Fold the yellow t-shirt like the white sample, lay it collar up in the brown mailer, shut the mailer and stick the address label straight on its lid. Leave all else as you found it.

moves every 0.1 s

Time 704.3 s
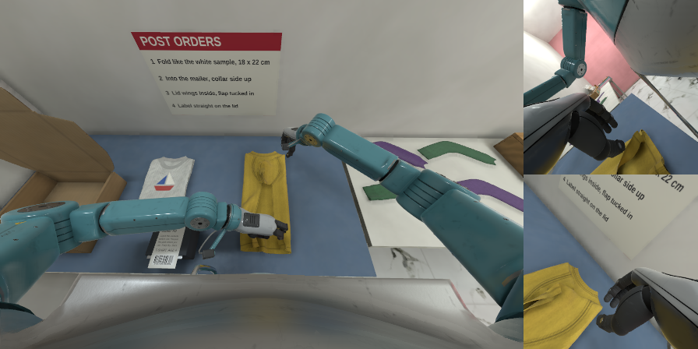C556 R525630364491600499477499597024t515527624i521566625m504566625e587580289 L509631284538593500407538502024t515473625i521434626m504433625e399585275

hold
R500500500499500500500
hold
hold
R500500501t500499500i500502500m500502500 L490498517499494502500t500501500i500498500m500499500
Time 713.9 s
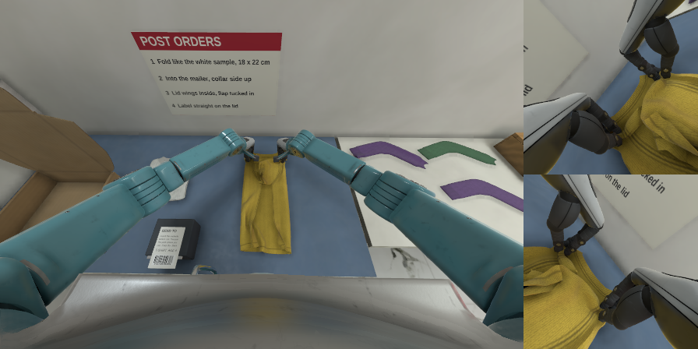C556 R523649371500600502475498597000t515534625i522547625m504549626e571584291 L487649372500600502473502404000t514464625i522450625m502453625e436583293

R501483497502501500500 L499482497503500500500
R501482497503501500500 L499483496502500499500
R501482496503500500500 L500483495502500499500
R501481494503500501500 L500482493503500499500
R500480492504500502500 L500480491505500499500
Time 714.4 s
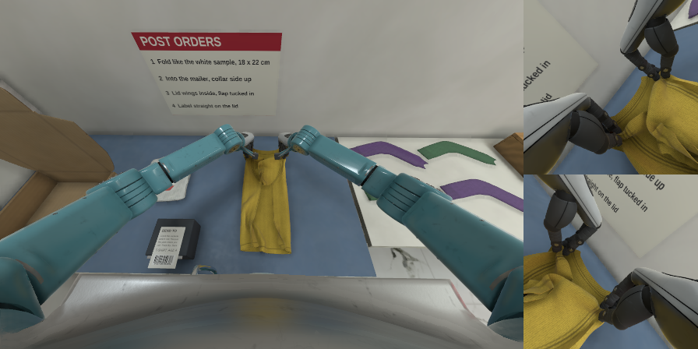C556 R523639369499600507476493597000t515534625i522547625m504549626e578584289 L487639370502600507473507404000t514464625i522450626m502453624e429584292

R501479488505500501500 L499479488505500499500
R500479485505500501500 L499478486505500499500
R500479483505500501500 L499479484505500498500
R500480482505500501500 L499479482505500498500
R500482481505500501500e517501491 L499482480505500499500e483501492
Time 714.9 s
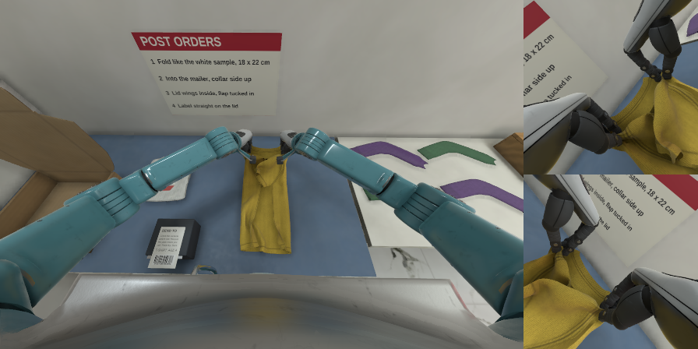C556 R523628361497598517476483596000t515534625i522547625m504549626e587586284 L487628362505598517474518405000t514463625i522450626m502453625e420586287

R500484481505500502500 L500484480505500499500
R500487480504500501500 L500488480504500499500
R499489479504500501500 L499489480504500499500
R499490478505500501500 L499490479504500499500
R500491477505500501500 L499491477504500498500
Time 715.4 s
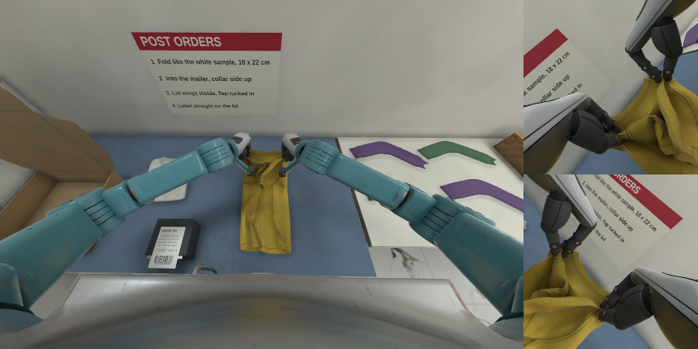C556 R523622351494596526477474594000t515535625i522547625m504549626e594587279 L486621351507597525474526407000t514463625i522450626m502453625e413588282

R501492476504500501500 L500492476505500499500
R500493475504500501500 L500493475505500499500
R499495474504500501500 L500495474504500499500
R499497475504500501500e509504487 L499496475504500499500e490504488
R500498484 L499498484
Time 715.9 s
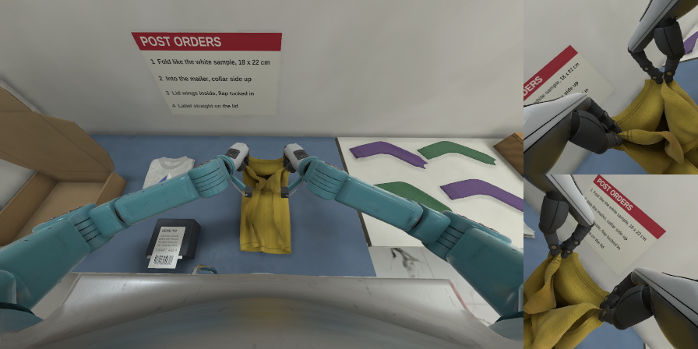C556 R522618338492594533477466591000t515535625i522547625m504548626e599590271 L486618339509594533475534410000t514463625i522450626m502453625e408591275

R500499494501500500500 L500500494
hold
hold
hold
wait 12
B499500500
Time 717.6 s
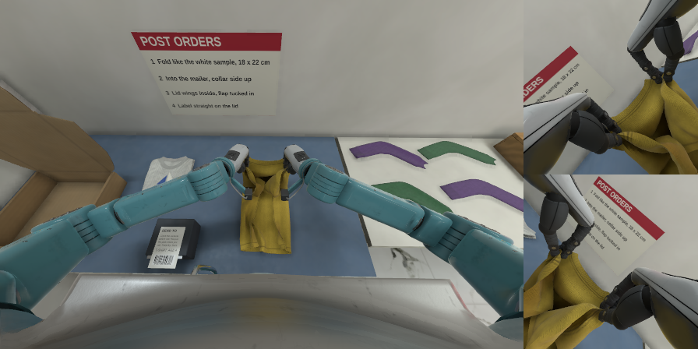C556 R522618337492594533477466591000t515535625i522547625m504548626e599590270 L486618338509594533475534409000t514463625i522450626m502453625e407591275

B490500500
B475500500
B461500500
B452500500
B451500501
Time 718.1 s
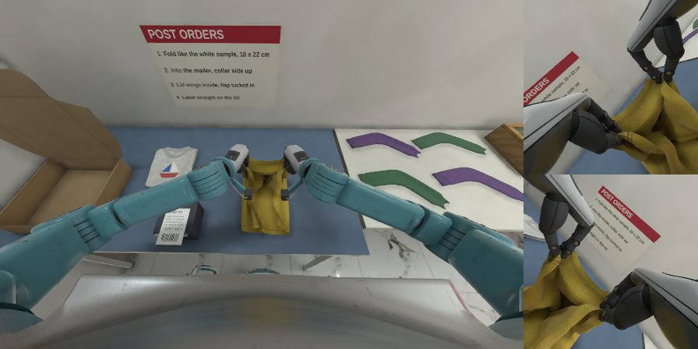C556 R522618338492594533477466591000t515535625i522547625m504548626e599590273 L486618338509594533475534409000t514463625i522450626m502453625e407591278

B459500501
B473500500
hold
hold
B500500500
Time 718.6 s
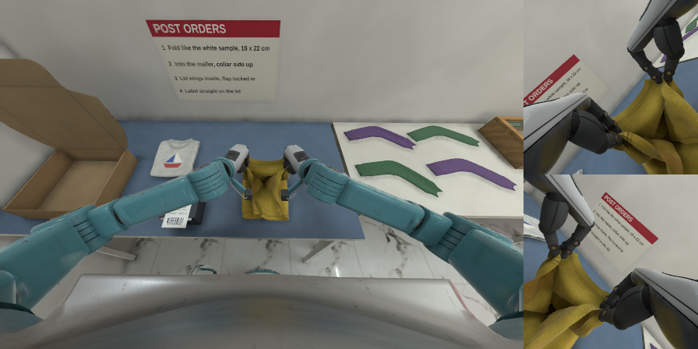C556 R522618337492594533477466591000t515535625i522547625m504548626e599590270 L486618338509594533475534409000t514463625i522450626m502453625e407591274

R500501499 L500501499
R500504491503500501500 L500504491503500499500
R501511489505500501500 L501511489505500499500
R502515489505500501500 L501515489505500498500
R501514487505500502500 L501514487505501498500
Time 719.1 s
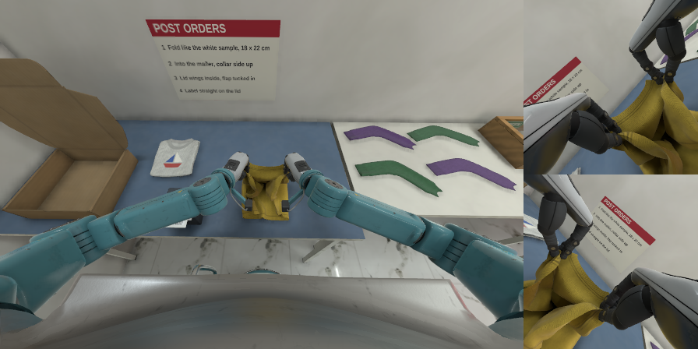C556 R523623333491592539478460589000t515535625i522547625m504548626e600593265 L487623334511592539476540412000t514463625i522450626m502453625e406594270

R500513486506499502500 L500513486506501498500
R501513488506500501500 L500513488506500498500
R501514490506500501500 L500514489506500498500
R501513490506500502500 L500514490505501499500
R501513490505500502500 L500513490505500499500
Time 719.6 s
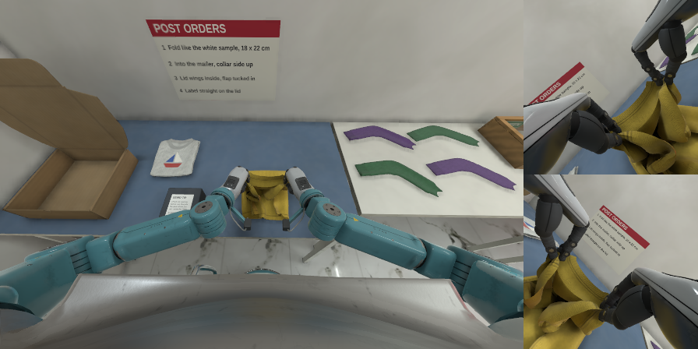C556 R523629328488587548479450584000t515535625i522547625m504548626e602597256 L487629328513587548476549417000t514463625i522450626m502453625e405598261

R500513490505500501500 L500512491505500498500
R500513491505500501500 L500513491505500498500e499504488
R500513491504500501500 L499513491505500499500
R501513491504500501500e500503490 L500512491505500499500
R501512492505500501500 L500513491504500499500
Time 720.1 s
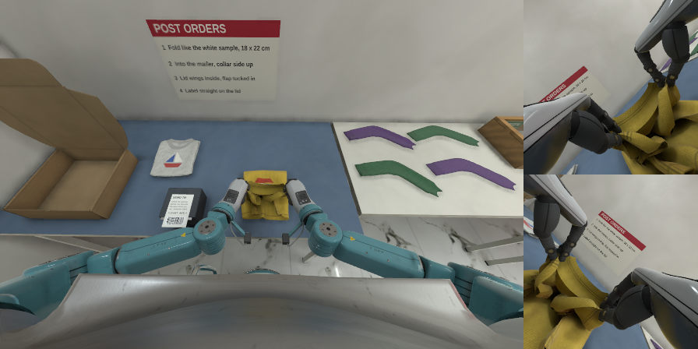C556 R523636323486582555480443580000t515535625i522547625m504548626e602599249 L487636324516582555477557421000t514463625i522450626m502453625e405600254

R501512492505500501500 L500512492504500499500
R500512492504500501500 L500512493505500499500
R500512493504500501500 L499512493505500498500
R499512493505500502500 L499512493504500498500
R499512493505500502500 L499512493504500499500
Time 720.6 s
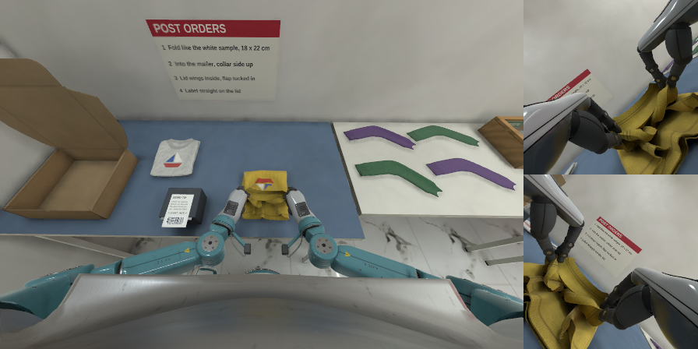C556 R523642320484577562481436574000t515535625i522547625m504548626e600601243 L487642320518577561479564426000t514463625i522450626m502453625e406603248

R500511494504500501500 L500511494504500499500
R500506497 L500507496503500499500
R500502499501500500500
hold
hold
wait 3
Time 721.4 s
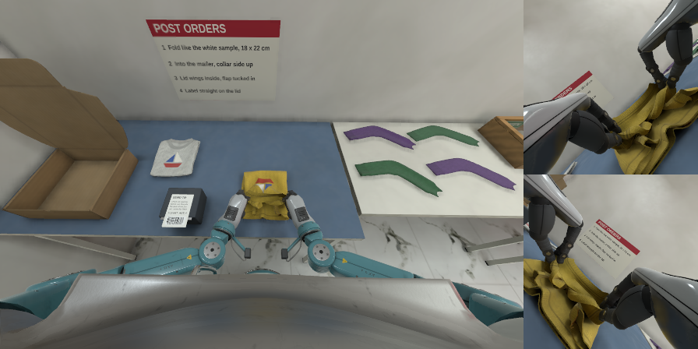C556 R523644319484574565482433572000t515535625i522547625m504548626e599602241 L487644319519574564479567428000t514463624i522450626m502453625e407604246

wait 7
R500501498t505536483i496479488m501488493 L500500499t505465483i496525487m503509495
R500500496t503522491i498491495m501498496 L500500497t503479491i498512494m502501497
R500500495t501502498i499509500m500511499 L500499496t501499498i499494499m501488500
R500499496t500492500i500518501m499516500 L500499496t501510500i499486500m501484501
R500499496t501489500i499520501m499516500 L500499496t501513500i499481500m501484500
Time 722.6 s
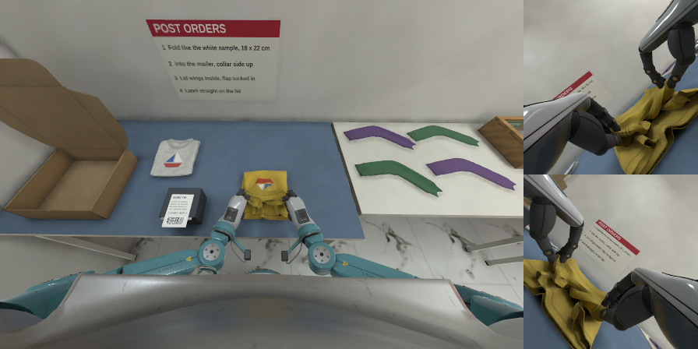C556 R523644317484575565482433572006t515536623i521555625m504558625e599602240 L487644318518574564479567428004t515463623i521444625m503443625e406604246

R500499496t500489501i500514500m499511500 L500499496t501513501i499486500m501488501
R500499496t500496501i500504500m500504500 L500498496t500505500i500495499m501495500
R500498497500501500500t500499500m500499500 L500498496t500500501i500502499
R500497497497501499500t500501500i500498500 L500496497497500501500i500503500m500501500
R499495497495500499500m500499500 L500494498495500502500t500499500
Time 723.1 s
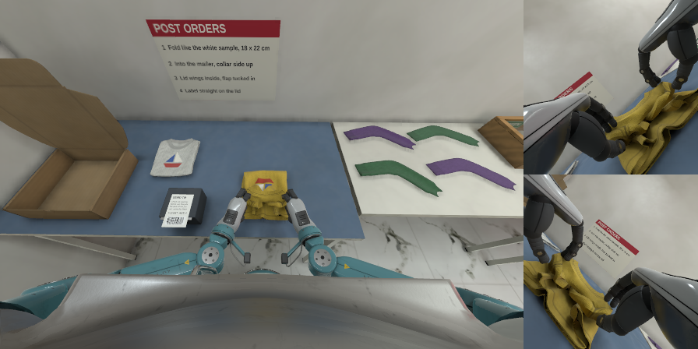C556 R523643315485576564482435573025t515527624i521567626m504567625e600602239 L487643316518576563479565427025t515473625i521433625m504433625e406603244

R500491498493500499500 L500491498493500502500
R500488498493500498500 L500489498493500502500
R500486498493500498500 L500487498493500502500
R500485498493500498500 L500485498493500502500
R500483498493500498500 L500483498493500502500
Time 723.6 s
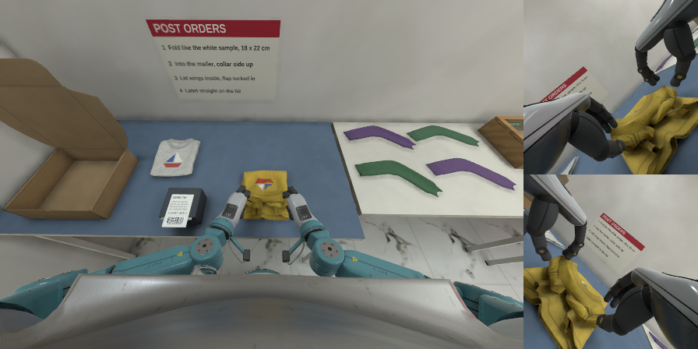C556 R523637313487583554480445581024t515527624i521566625m504566625e602600241 L487637314515583553477555420024t515473624i521434625m504433625e404602246

R499484498494500498500 L500483498494500502500e498496510
R499490499496500499500 L500489498496500501500
hold
R500499500 L500500500
hold
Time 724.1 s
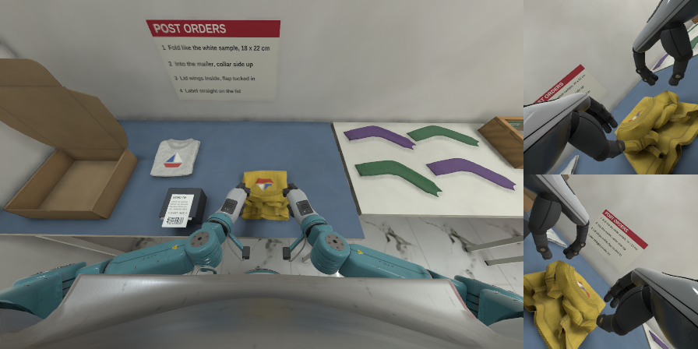C556 R523633313488587548479450584024t515527624i521566625m504566625e603600243 L486633313514587548476550417024t515473624i521434625m504433625e403601249

hold
R498499509496497499500e501496516 L502499510496502502500
R496498518491495497500 L504497519491505504500
R495497523488494496500 L505497523489506505500
R495497522488494496500 L505498521489506505500
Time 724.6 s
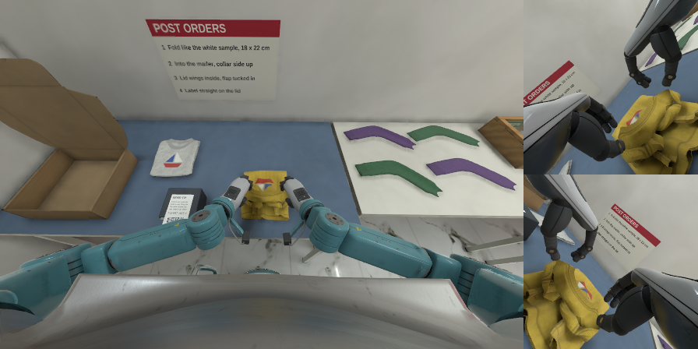C556 R521632319489593536472462588024t515527624i521566625m504566625e603597252 L488632320511593536468538413024t515473624i521434625m504433625e404599257

R496497519489494496500 L504498519489506504500
R496497518489493496500 L504497518489506504500
R496498517489493496500 L503498517489506504500
R497499516489494496500 L503499516489506504500
R498500514488494496500 L503499514489506505500
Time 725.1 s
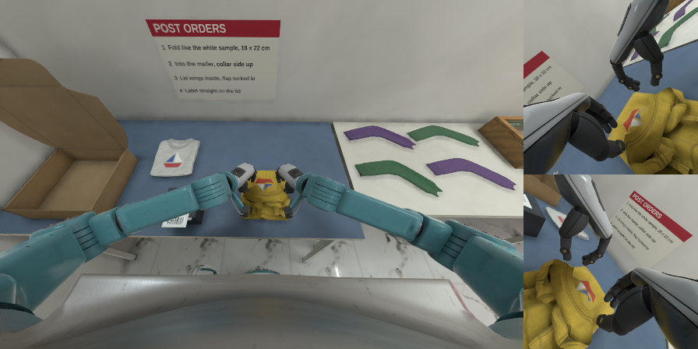C556 R520632328494598516459483590024t515527624i521566625m504566625e600592267 L490631328507598516456518412024t515473624i521434625m504433625e406593271

R498500513489494496500 L503500513489506505500e507484525
R499504512491496497500 L502505512491504504500
R500510511493499497500 L501510511493501503500
R500517509494500497500 L501517509494500503500
R500520509494500497500 L501520508495500503500
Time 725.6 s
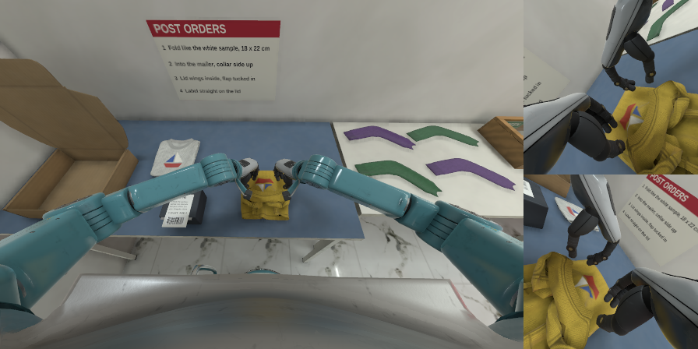C556 R519637333499600501454499589024t515527624i521566625m504566625e596588276 L490637334500600502452501412024t515473624i521434625m504433625e411589280

R499519507495500498500 L501519507495500503500
R500515505495500498500 L500514505495500502500
R500509500 L500508500
R500503496500500500500 L499504496
R500501491e505501497 L499502491501500500500
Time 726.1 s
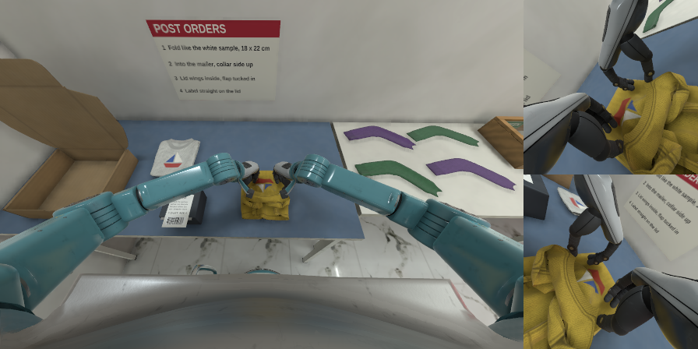C556 R519642333501600496454504589024t515527624i521566625m504566625e593589277 L490642334498600496452496413024t515473624i521434625m504433625e414589281

R500501487502500500500e506501495 L500501488502500499500
R500501484 L500501484
R499500482501500501500 L500500482501500499500
R500500481501500501500 L499500481501500500500
R500501481501500501500 L499501480501500500500
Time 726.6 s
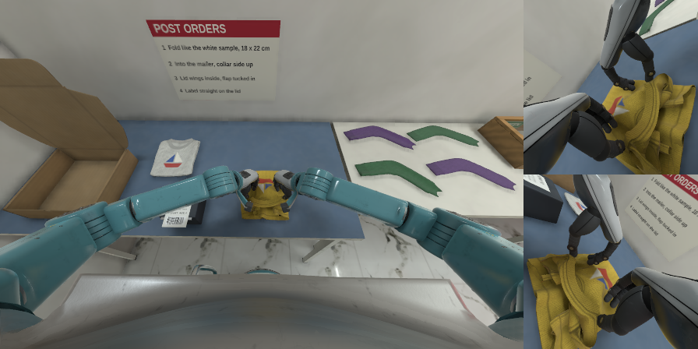C556 R519642324500600499454501589024t515527624i521566625m504566625e596590273 L490642325499600499452499413024t515473624i521434625m504433625e411592277

R500501481501500501500 L500501481501500499500
R500501482 L500501482501500499500e494503492
R500501482501500500500 L499501483e494502493
R499502483 L499502482e496503492
R499502482 L500502481e497504491
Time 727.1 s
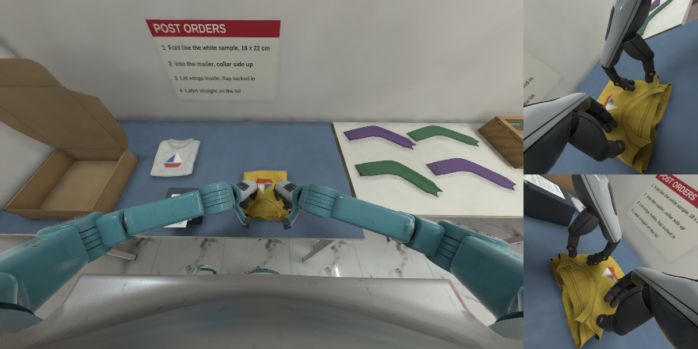C556 R519643315500600500454500589024t515527624i521566625m504566625e599593267 L490643316500600500452500412024t515473624i521434625m504433625e408594272

R500502481 L500502481e497504491
R500502481 L500502482e497504491
R500502482 L499502482e497504491
R499502483 L500502483e497503492
R499502484 L500502484e498503493
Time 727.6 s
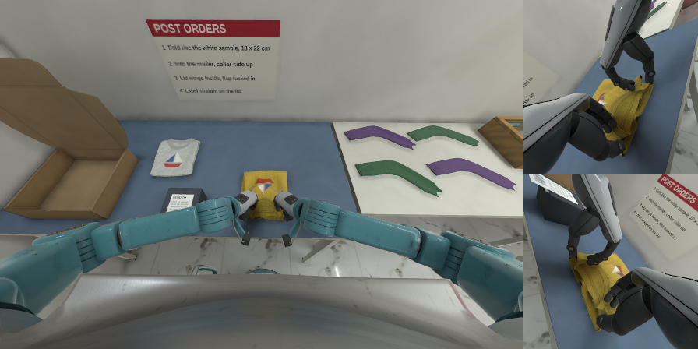C556 R519644306500600500454500589024t515527624i521566625m504566625e601594262 L490644306500600500452500412024t515473624i521434625m504433625e406596267

R500502487 L500502487
R500501490 L500501490
R500498493 L500497493
R500494495 L499494495
R500488496 L499488496
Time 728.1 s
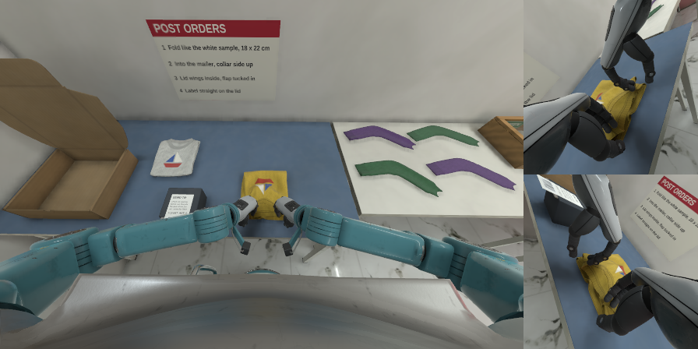C556 R519643301500600500454500589024t515527624i521566625m504566625e601595260 L489642302500600500452500412024t515473624i521434625m504433625e406596265

R500483497 L500484496
R500479497 L500479498
R500479498 L500479499
R500487499 L500486499
R499495500
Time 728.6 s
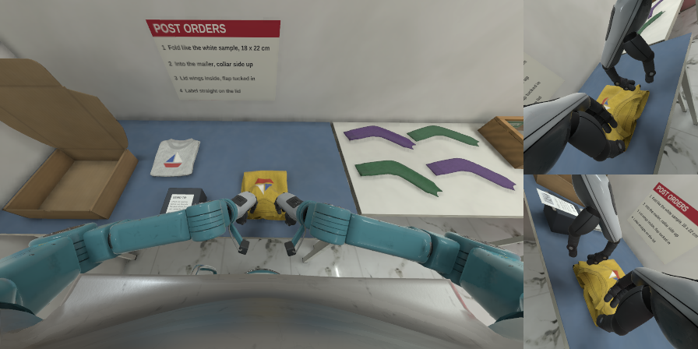C556 R519634300500600500454500589024t515527624i521566625m504566625e602594262 L489634301500600500452500412024t515473624i521434625m504433625e405595267

hold
hold
hold
R502501508500504500500t500494500i500506500m500506500e500498504 L499501508501497500500t500506500i500493500m500494500
R504501516501507500500t500489500i500511500m500511500 L498501516501494500500t500511500i500489500m500489500
R504501519501508500500 L498501519501492499500
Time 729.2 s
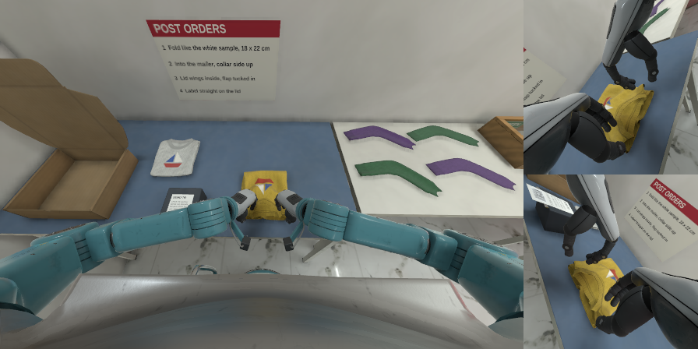C556 R519634303500600501459499591034t515523624i521571625m504571625e601594263 L489634304500600501455501411034t515478624i521429625m504428625e406595267

R504502518501508501500 L498502517501492499500t500506500
R503502515501508501500 L498503514501492500500
R502503512501508500500 L498503512501492500500e505501503
R501504509502508500500 L499504510502492499500
R501504507502507500500 L499504507502493499500
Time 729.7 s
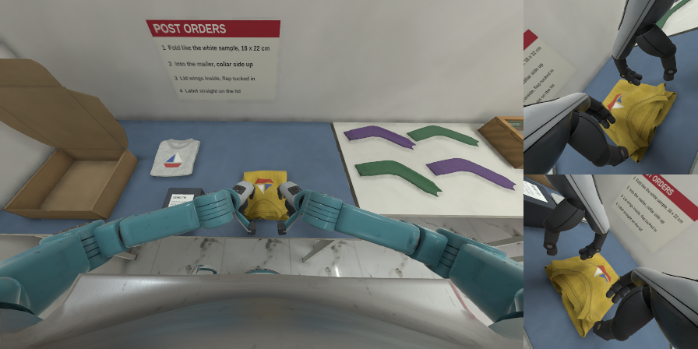C556 R521636311499600503473497596046t515516624i521577625m504577625e598595264 L488636311501600503469503405046t515484624i521423625m504422625e409596268

R501505504 L500506504
R501507503500502500500 L500507503500498500500
R501509502 L500508502
R500510502500500500500 L500510502500500500500
R500512501 L500512501
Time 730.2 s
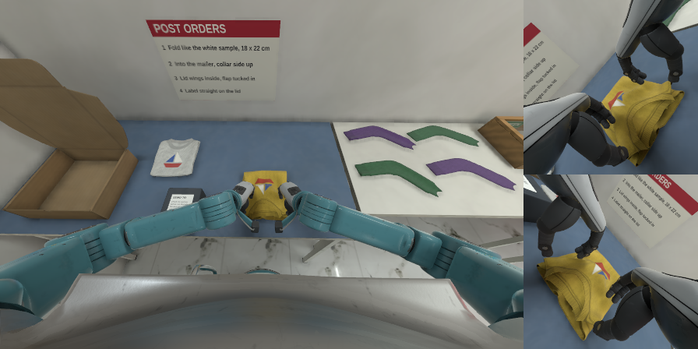C556 R521640312499600503477497597046t515516624i521577625m504577625e597597263 L488640313501600503473504404046t515484624i521423625m504422625e410598267

R499512500 L500512501
R500508500 L500507500
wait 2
L500500500
hold
R499502501 L500503501
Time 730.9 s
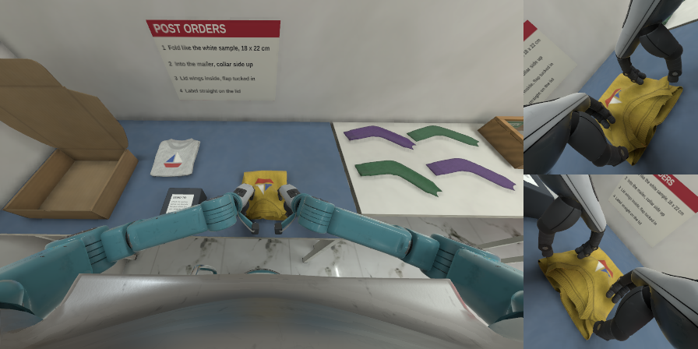C556 R521643313499600503476497597046t515516624i521577625m504577625e597597262 L488643313501600504473504404046t515484624i521423625m504422625e410598266

R499507503 L502507503
R498511504 L503510505
R498511505 L503511505
R498511504 L503512504
R499511502 L501512502
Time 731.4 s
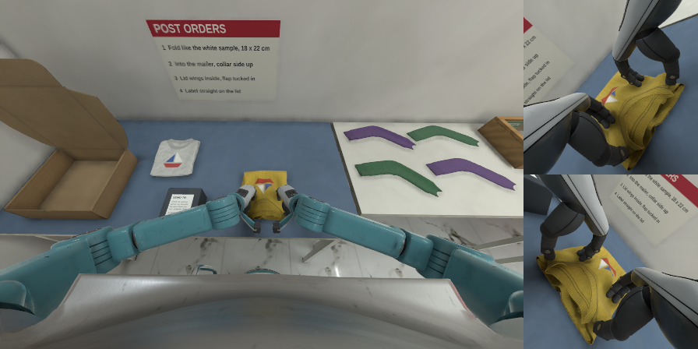C556 R520648315499600503476497597046t515516624i521577625m504577625e595598262 L489648315501600503473504404046t515484624i521423625m504422625e412599266

R500512500 L500511501
R500512500 L500511500
R500510500 L500509500
L499506499i501498501m500499501
L499505499
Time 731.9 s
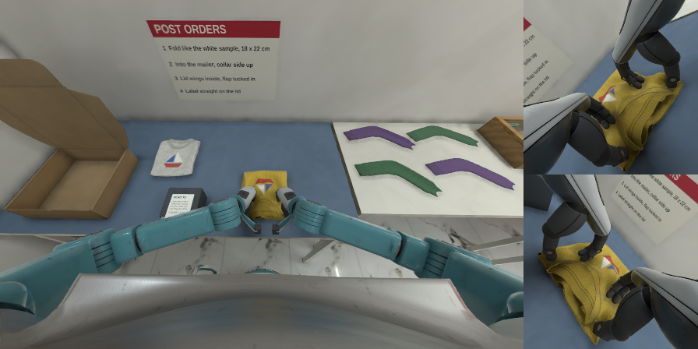C556 R520651315499600504476495597046t515516624i521577625m504577625e594599261 L490651316502600505473505404045t515484624i521424625m504424625e413600266

R501505499
R501504499 L499504499i500497500m500498501
Rm501501501
Rt501501500
Rm501502501
Rm500502501
Li501497500m500498501
Li501497501
hold
Rt501501500m500502501
hold
Ri500501501
R501504500t500502500i500500501m500500501 Lt500499500i500500501m500500501
Rt500505500i500495500m500496500 Lt500495500i500505500m500505500
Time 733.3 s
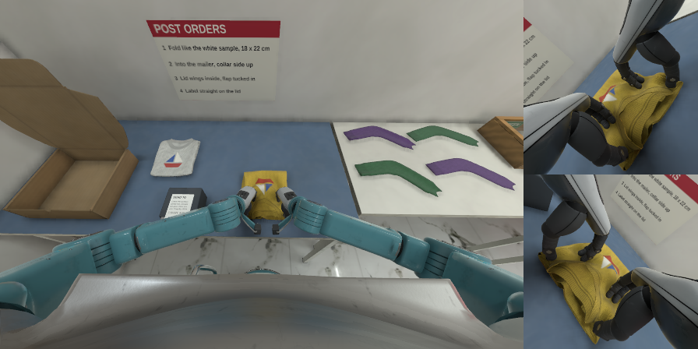C556 R520651315499600504476496597045t515517624i521577626m504577625e594599261 L489650316502600505473505404045t515483624i521424626m504423625e412600265

Ri500494500m500495500 Li500506500
Rt500505500i500493499m500495500 Li500508499m500505500
Rt500504500i500494500m500495500 Lt500496500i500507499m500505500
Rt500504500i500494500m500495500 Lt500496500i500507499m500505500
Rt500504500i500495500m500495500 Lt500496500i500506500m500505500
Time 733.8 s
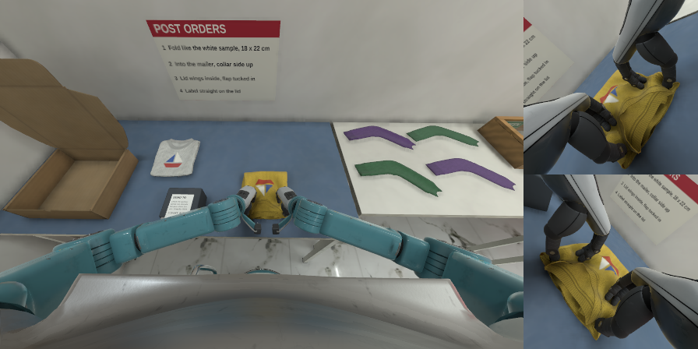C556 R520651315499600504476495597034t515522624i521570626m504570625e594599261 L490650316502600505473505404033t515478624i521430625m504430625e413600265

Rt500504500i500493499m500495500 Lt500496500m500505500
R501505498t500505500i500493499m500496500 Lt500495500i500505500m500505500
Rt500505500m500496500 Lt500495500i500507500m500505500
Rt500505500i500495500m500496500 Lt500495500i500507500m500505500
Rt500506500i500495500m500496501 Lt500494500i500502499m500505500
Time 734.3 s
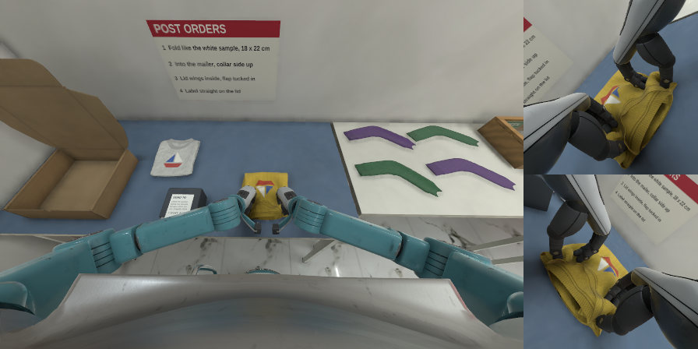C556 R520651315499600504476495597024t515527625i521565626m504565625e594599261 L490650316502600505473505404023t515474625i521434627m504436625e413600265

Rt500506500i500495500m500496501 L499506498t500494500m500505500
Rt500506499i500494499m500495500 Lt500494500m500506500
Rt500507500i500493500m500494500 L499505498t500493500m500506500
R501505498m500494500 Lt500492499i500501500m500506499
Rt500506500m500499500 Lt500491499i499500500m500501499
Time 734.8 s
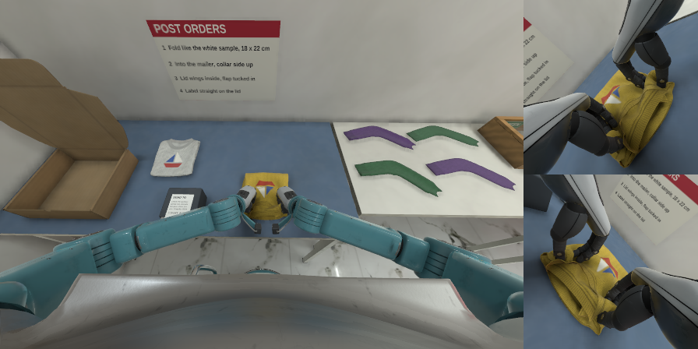C556 R520651315499600505476495597015t515531626i521560627m504561626e594599261 L490650316502600505473505404017t515468625i521433625m504440626e413600265

Rt500512496i499491497m500495498 Lt500494498i500501500m500503499
Rt502526490i499482493m500490496 Lt501481493i500511497m500508497
R501505498t504537483i498474488m501486494 Lt503470487i500519494m501512495
Rt504535482i498474488m501487494 Lt504465482i499523491m501514493
Lt503471485i499517493
hold
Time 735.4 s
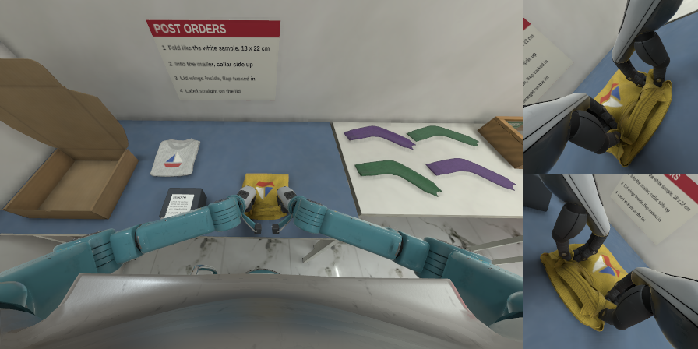C556 R520651315499600504476495597006t516537624i522557626m505558625e594599261 L490651316501600504473505404002t517458622i521441623m505442625e413600265

R501505498 L499504499
Rt504534483m500488495 L499505499m500513494
Lt503472485i499517493
hold
Rt504535482m500487494 Lm501513494
Lt503471485
hold
hold
Lm501514494
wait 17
R502500499500500500500 L499500500500500500500
R502495500501499500500 L499495500501501500500
